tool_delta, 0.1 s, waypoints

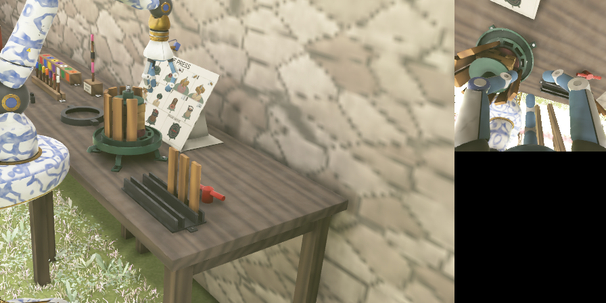R -185 500 1689, -1 100 0, 46 1 -89, 49, tips 0 -33 146, 28 16 147, -28 17 146. Base. Camera 764, 3 39 92, 100 -8 0

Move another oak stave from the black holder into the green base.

R490587513499500438499t500500500i500500499m500500500 B500501500
